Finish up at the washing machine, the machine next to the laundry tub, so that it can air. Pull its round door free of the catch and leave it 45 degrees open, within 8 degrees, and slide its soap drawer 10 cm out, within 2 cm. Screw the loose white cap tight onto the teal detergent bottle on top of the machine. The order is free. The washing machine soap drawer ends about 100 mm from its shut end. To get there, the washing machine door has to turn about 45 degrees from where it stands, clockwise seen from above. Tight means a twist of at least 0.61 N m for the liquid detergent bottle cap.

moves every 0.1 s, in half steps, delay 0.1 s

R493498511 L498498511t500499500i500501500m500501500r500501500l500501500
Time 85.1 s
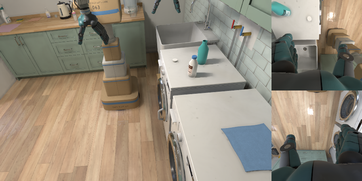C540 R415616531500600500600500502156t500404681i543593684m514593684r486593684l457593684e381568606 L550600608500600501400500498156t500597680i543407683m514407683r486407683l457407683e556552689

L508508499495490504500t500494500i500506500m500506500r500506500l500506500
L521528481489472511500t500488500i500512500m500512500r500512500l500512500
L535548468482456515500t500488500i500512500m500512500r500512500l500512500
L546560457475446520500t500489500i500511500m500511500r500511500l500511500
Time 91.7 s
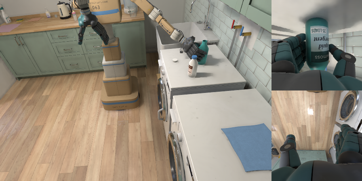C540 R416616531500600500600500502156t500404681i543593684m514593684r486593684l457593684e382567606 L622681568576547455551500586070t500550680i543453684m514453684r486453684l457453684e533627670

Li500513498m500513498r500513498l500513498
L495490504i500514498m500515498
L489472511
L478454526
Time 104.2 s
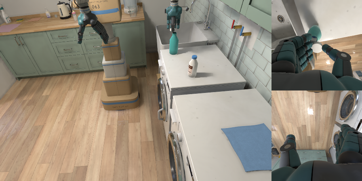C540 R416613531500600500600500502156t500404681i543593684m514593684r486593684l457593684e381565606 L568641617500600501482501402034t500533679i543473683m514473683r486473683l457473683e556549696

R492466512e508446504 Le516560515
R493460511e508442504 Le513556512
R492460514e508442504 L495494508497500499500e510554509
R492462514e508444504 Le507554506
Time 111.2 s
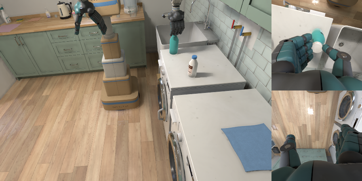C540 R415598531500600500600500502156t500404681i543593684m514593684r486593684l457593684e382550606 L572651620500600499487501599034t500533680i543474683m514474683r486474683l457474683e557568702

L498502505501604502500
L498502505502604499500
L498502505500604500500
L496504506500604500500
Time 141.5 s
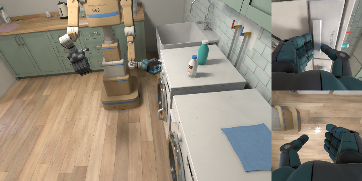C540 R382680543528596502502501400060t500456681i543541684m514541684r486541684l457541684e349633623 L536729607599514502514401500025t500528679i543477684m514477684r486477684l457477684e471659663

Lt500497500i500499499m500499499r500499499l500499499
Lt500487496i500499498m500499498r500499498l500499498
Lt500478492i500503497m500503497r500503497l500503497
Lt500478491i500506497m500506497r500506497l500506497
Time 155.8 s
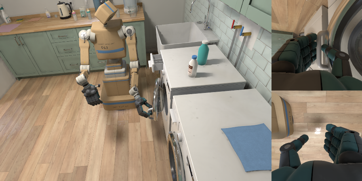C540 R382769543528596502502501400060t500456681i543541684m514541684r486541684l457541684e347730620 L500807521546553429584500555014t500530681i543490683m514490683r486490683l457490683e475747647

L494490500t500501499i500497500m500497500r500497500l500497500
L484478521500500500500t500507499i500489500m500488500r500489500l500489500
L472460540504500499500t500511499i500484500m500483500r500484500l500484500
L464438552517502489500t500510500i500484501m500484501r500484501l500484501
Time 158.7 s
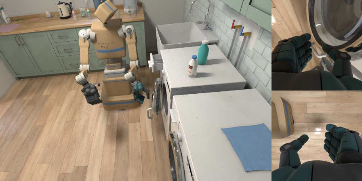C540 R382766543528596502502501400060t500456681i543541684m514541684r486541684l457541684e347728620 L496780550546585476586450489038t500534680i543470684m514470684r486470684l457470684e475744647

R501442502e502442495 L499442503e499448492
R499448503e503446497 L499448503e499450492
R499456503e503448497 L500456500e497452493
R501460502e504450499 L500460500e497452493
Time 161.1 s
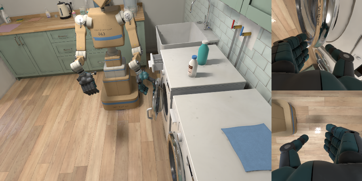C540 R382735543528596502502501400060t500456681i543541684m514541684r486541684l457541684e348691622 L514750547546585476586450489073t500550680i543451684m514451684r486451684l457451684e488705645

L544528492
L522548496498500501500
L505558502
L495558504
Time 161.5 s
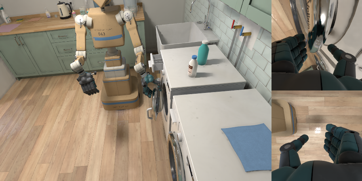C540 R383735543528596502502501400060t500456681i543541684m514541684r486541684l457541684e348691622 L521758545546586476586451489080t500554680i543449684m514449684r486449684l457449684e491704644

L479540508500504500500
L464518512501508502500
L449500519500512504500
L441496524501518508500
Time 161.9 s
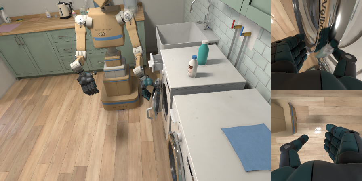C540 R383735543528596502502501400060t500456681i543541684m514541684r486541684l457541684e348691622 L514765547543586474586452485082t500556680i543448684m514448684r486448684l457448684e487707648

L432494534504524511500
L425492539505530513500
L423490544507532512500
L424490548507532512500
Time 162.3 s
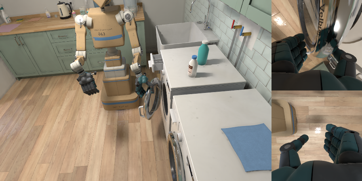C540 R383735544528596502502501400060t500456681i543541684m514541684r486541684l457541684e348691622 L501765554531590469585459468082t500556680i543448684m514448684r486448684l457448684e484712656

L430492552507532512500
L434494553507530512500
L449494545507524508500
L464494535507518506500
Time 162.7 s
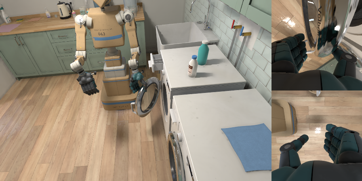C540 R382735544528596502502501400060t500456681i543541684m514541684r486541684l457541684e348691622 L486763564516593468578468447082t500556680i543448684m514448684r486448684l457448684e480716666

L474494527505514507500
L479496523504510505500
L488496513
hold
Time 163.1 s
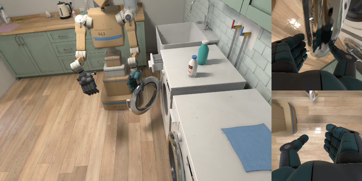C540 R382735543528596502502501400060t500456681i543541684m514541684r486541684l457541684e348691622 L480763570510595470574472439082t500556680i543448684m514448684r486448684l457448684e477718671

hold
hold
hold
L507496495
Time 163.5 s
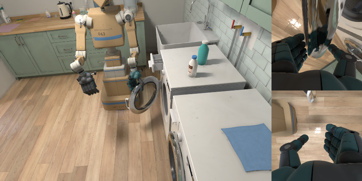C540 R382735543528596502502501400060t500456681i543541684m514541684r486541684l457541684e348691622 L480763570510595470574472439082t500556680i543448684m514448684r486448684l457448684e477718671

L513496489
L516496485
L517496487
L515496488
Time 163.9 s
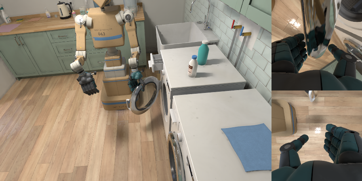C540 R382735543528596502502501400060t500456681i543541684m514541684r486541684l457541684e348691622 L483763567511595470574472439082t500556680i543448684m514448684r486448684l457448684e480717669

L513496489
hold
hold
L499496503
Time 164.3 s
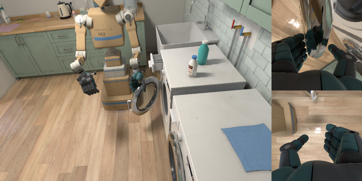C540 R382735543528596502502501400060t500456681i543541684m514541684r486541684l457541684e348691622 L486763565510595470574473439082t500556680i543448684m514448684r486448684l457448684e483716666

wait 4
L498496501
hold
hold
hold
L490484508
L482466515
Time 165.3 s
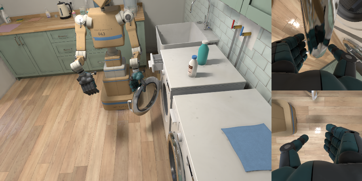C540 R382735543528596502502501400060t500456681i543541684m514541684r486541684l457541684e348691622 L485763565510595470574472439082t500556680i543448684m514448684r486448684l457448684e483716666

L486438514
L496416506
L500400500
L501396502
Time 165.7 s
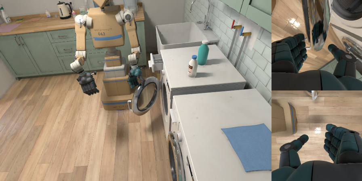C540 R382735544528596502502501400060t500456681i543541684m514541684r486541684l457541684e348691622 L483751567510595469574472439082t500556680i543448684m514448684r486448684l457448684e482716666

L499414503
L499436503
L498464501
L500482500
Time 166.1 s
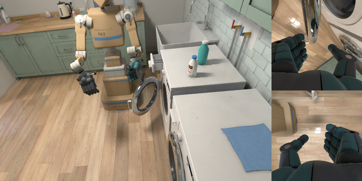C540 R382735543528596502502501400060t500456681i543541684m514541684r486541684l457541684e348691622 L483732567510595469574472439082t500556680i543448684m514448684r486448684l457448684e486712658

hold
hold
hold
hold
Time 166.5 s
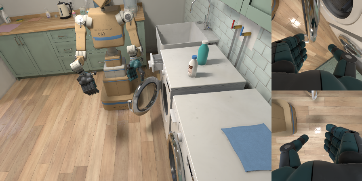C540 R382735543528596502502501400060t500456681i543541684m514541684r486541684l457541684e348691622 L483732567510595470574472439082t500556680i543448684m514448684r486448684l457448684e487712657

hold
hold
hold
hold
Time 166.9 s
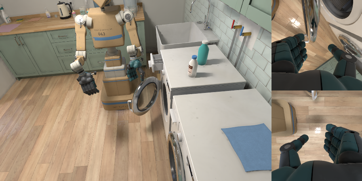C540 R382735543528596502502501400060t500456681i543541684m514541684r486541684l457541684e348691622 L483732567510595470574472439082t500556680i543448684m514448684r486448684l457448684e487712657

hold
hold
hold
hold
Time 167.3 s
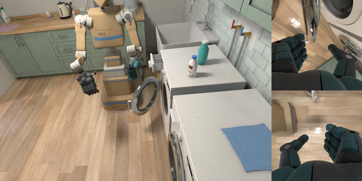C540 R382735543528596502502501400060t500456681i543541684m514541684r486541684l457541684e348691622 L483732567510595470574472439082t500556680i543448684m514448684r486448684l457448684e487712657

done
